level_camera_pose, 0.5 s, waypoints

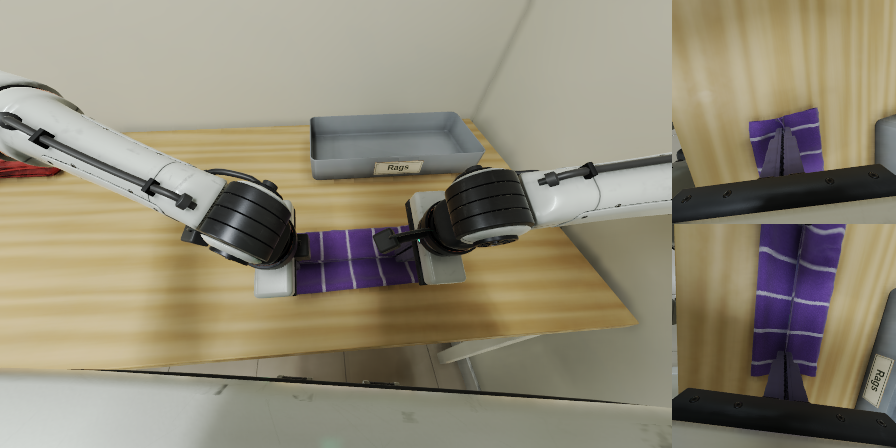R 136 409 232, -3 94 33, -7 -34 94, 2. L -85 409 213, -2 94 33, -7 -33 94, 2. Base. Head 3 53. Camera 436, 0 80 61, 100 0 0
R534602308497594533493466594002 L479602303498594533493467594002 B500500500 E500500

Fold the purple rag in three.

R534600306497594534493466594042 L479600301497594534493466594068 E500499
